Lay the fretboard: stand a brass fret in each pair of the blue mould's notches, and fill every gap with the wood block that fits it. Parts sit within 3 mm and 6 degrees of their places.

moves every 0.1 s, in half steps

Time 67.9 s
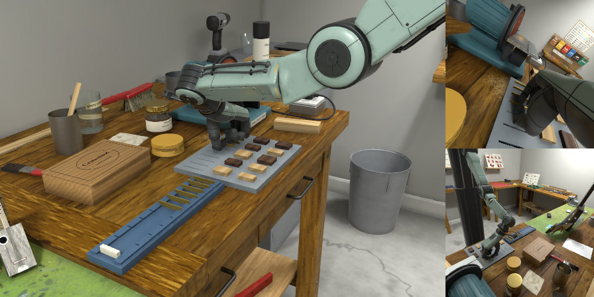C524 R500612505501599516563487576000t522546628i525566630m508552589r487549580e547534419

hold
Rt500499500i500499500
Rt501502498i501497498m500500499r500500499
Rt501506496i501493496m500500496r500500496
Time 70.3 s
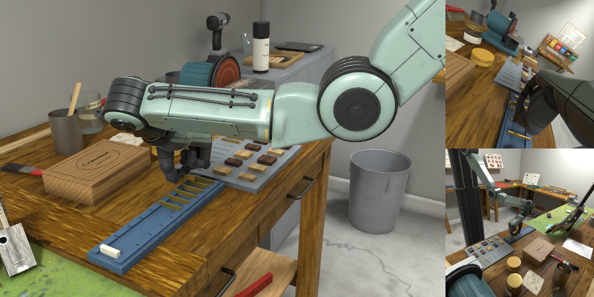C524 R477603444501599516563487576000t523548628i526563631m508554576r487551568e544544389

R463500404
R461500405
R468504419
R477508439
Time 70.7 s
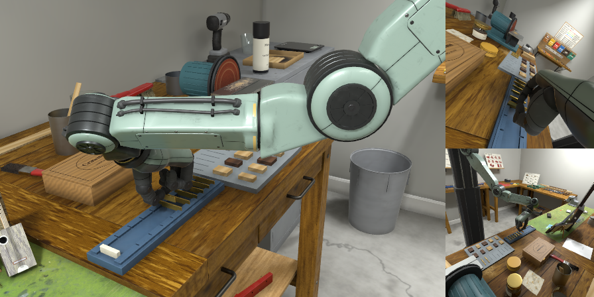C524 R469604424501599516563486576000t523548628i526563631m508554576r487551568e537540381

R487516466
R494518490
R500514500
R500508500
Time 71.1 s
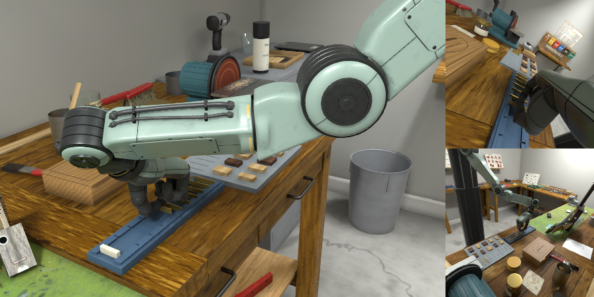C524 R468607422502599516563487576000t523548628i526563631m508554576r487551568e535538379

R500504500
hold
hold
R500500500
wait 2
R502504499501500502500
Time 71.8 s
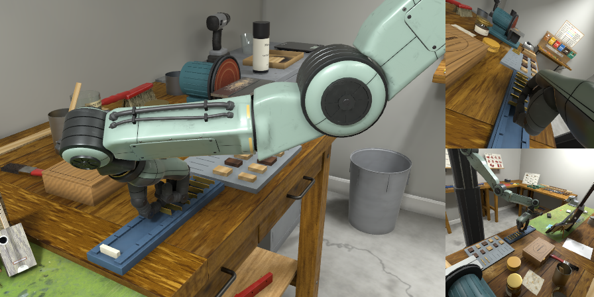C524 R468607421501599516563487576000t523548628i526563631m508554576r487551568e535538379

R501508497502500503500
R501508497
R500504500
R501502502
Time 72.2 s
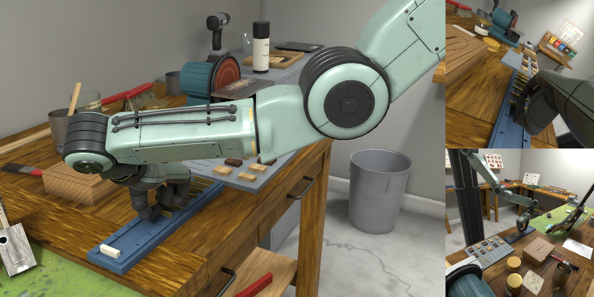C524 R468609421500599516564487576000t523548628i526563631m508554576r487551568e536538379

R502502503
R503502505
R505502504
R505502501
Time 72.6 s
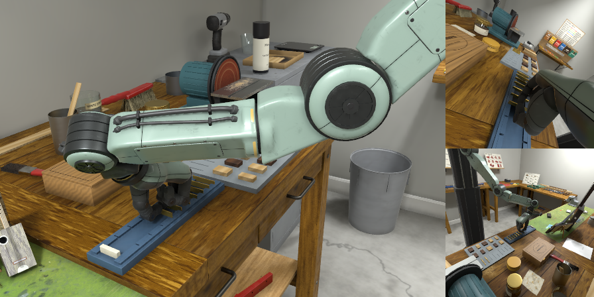C524 R468609422500599516564488576000t523548628i526563631m508554576r487551568e536539379

R506502499
R505502497
R502500496
hold
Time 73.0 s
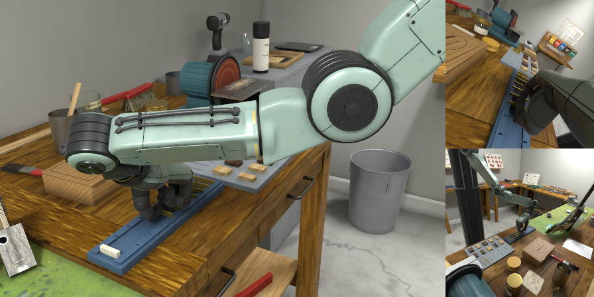C524 R469609421500599516564488576000t523548629i526563631m508554576r487551568e537539379

R500500496
R501502497
R500502500
R500502500
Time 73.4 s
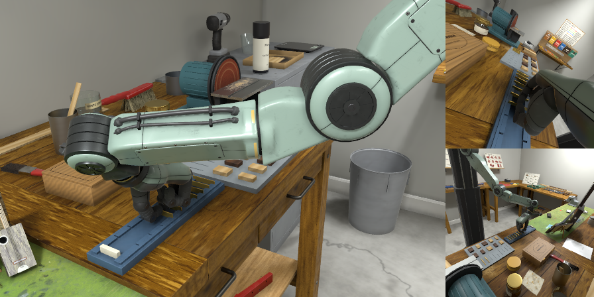C524 R469609421500599516564487576000t523548629i526563631m508554576r487551568e536539379

R500502500
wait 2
R500500500
R500502500t502508496i501493496
Rt501503499i500498499
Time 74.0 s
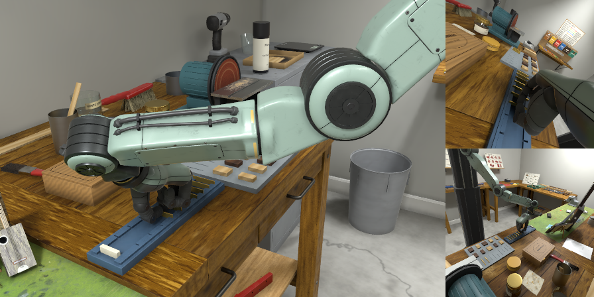C524 R469610421500599516564487576000t523548629i526563631m508554576r487551568e536539379

R499500498t500499500i500501500
hold
Rt500498500i500501500
Rt500498500i500501500
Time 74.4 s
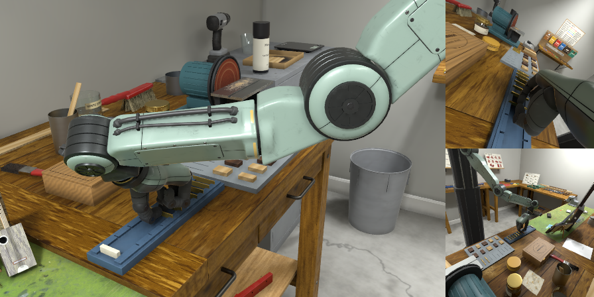C524 R468610421500599516564487576000t523546629i526565631m508554576r487551568e536539378

Rt500497500i500503500
Rt500494500i499508500m500499504r500499503
Rt500496500i499506500m500500507r500498507
Ri499504500m500500507r500497508
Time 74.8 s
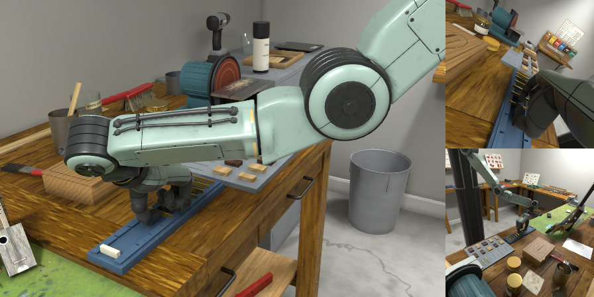C524 R468610421500599516564487576002t522541629i525572631m508554582r487549573e536539378

Ri499501500m499500507r500499507
R499500498m499499506r500499505
R498498497r500500503
R498496497m500500502
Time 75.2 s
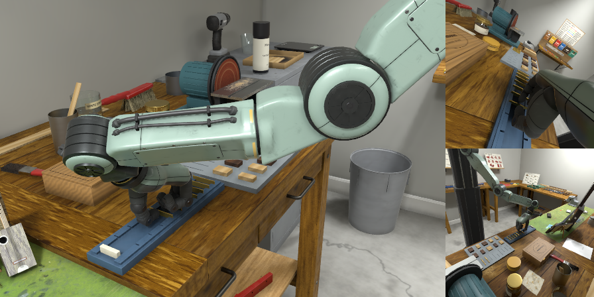C524 R468610421500599516564487576003t522541629i524572631m508553588r487548579e536538378

R499494498m500500501
R500488500m500500501
R502482503
R506478515
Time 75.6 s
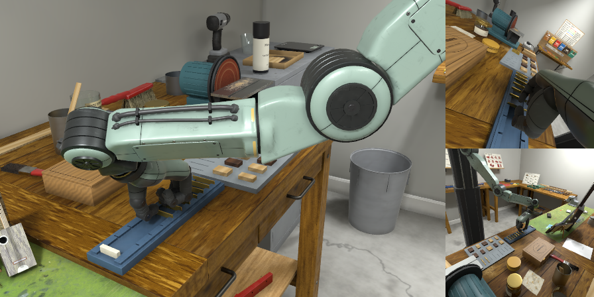C524 R468606421500599516564488576003t522541629i524572631m508553589r487548579e536539378

R512478532
R522486559
R533496582500500500500
R539500595
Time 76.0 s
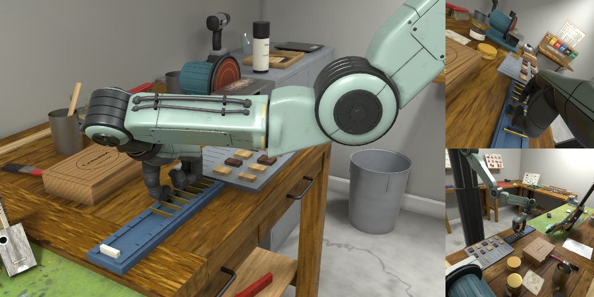C524 R474604436500599516564488576003t522541629i524572631m508553589r487548579e541543383

R542500601
R542500601
R542500601
R540500602503500501500
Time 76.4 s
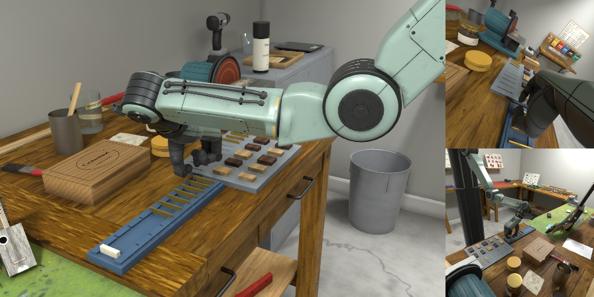C524 R482604455500599515563488576003t522541629i524572631m508553589r487548579e547545393

R540500602
R541500603
R540498602
R540498602
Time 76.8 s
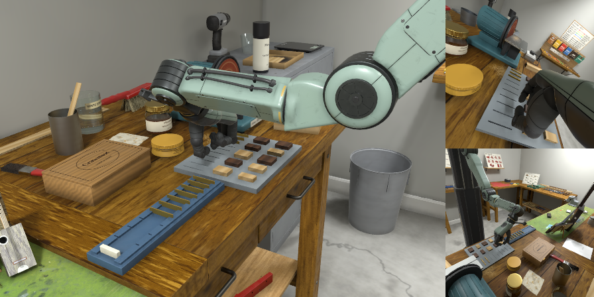C524 R492604481500599516563488576003t522541629i524572631m508553589r487548579e551545402

R540500602
R540500602501500502500
R538500598
R533504582
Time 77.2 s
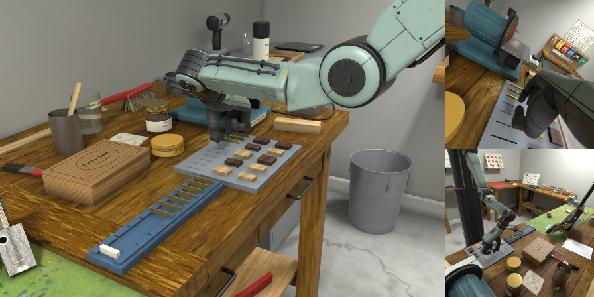C524 R500604501499599516564489576003t522541629i524572631m508553589r487548579e552541414

R523510561
R512516532503500501500
R503518510
R500516500
